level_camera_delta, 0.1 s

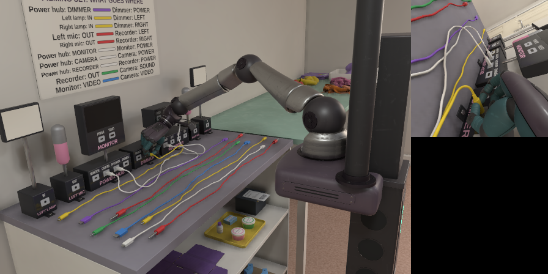R -251 481 1327, -42 90 6, -48 -17 -86, 0, tips 25 37 106, 19 56 108, 7 45 63, -10 43 56, -22 42 51. Base. Camera 519, -1 30 95, 100 5 0

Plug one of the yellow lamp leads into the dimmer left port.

R501500499500501500500t500499500i500501500m500500500r500500500l501500500 B501500500
